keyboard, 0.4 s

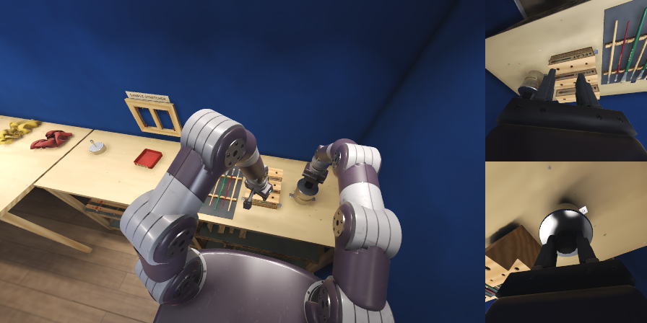R 324 755 483, -1 100 0, 86 1 -51, 38. L 74 664 378, 15 97 19, -79 0 61, 40. Base. Head 12 50. Camera 1642, 0 77 64, 100 0 0

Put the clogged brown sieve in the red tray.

R> d6 r49 s20 i1 e4 x38 L> d1
